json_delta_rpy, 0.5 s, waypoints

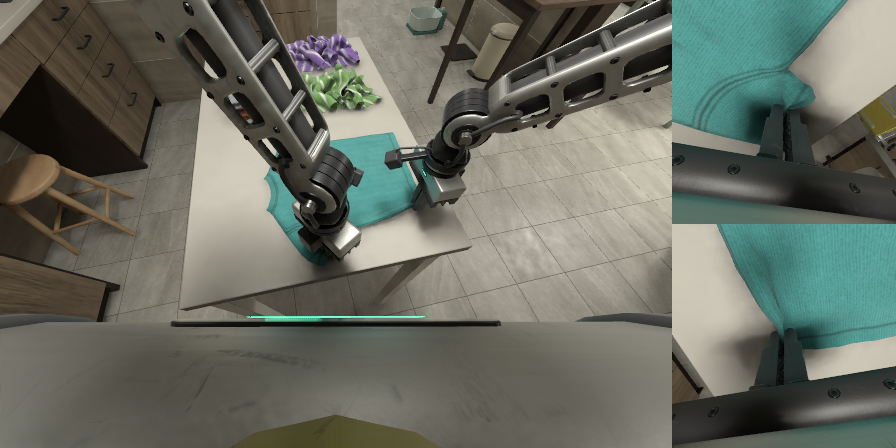R 375 -180 854, 0 0 -100, 98 21 0, 3. L 272 16 854, 1 0 -100, -72 -69 -1, 4. Base. Head 0 62. Camera 104 0 1268, 47 0 -88, 0 -100 0

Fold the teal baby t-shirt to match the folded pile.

{"right": {"position": {"x": -4.4, "y": -1.2, "z": 2.1}, "rotation": {"roll": -0.2, "pitch": 0.4, "yaw": -0.1}, "grip": 0.00}, "left": {"position": {"x": -4.4, "y": -1.2, "z": 1.9}, "rotation": {"roll": -0.1, "pitch": 0.4, "yaw": 0.0}, "grip": 0.05}}
